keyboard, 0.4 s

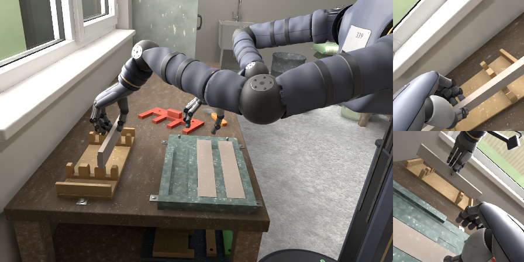R 39 385 861, -24 97 -4, -97 -24 -2, 65, tips 15 7 124, 22 86 126, 4 87 125, -12 87 121, -27 89 109. L -198 361 770, 7 100 0, 100 -7 -3, 7, tips 18 -37 124, 24 -59 123, 5 -58 122, -12 -70 122, -28 -71 109. Base. Camera 1325, 3 42 91, 100 -6 0

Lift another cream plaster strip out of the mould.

R> d11 f15 s1 i2 e1 l12 L> x7
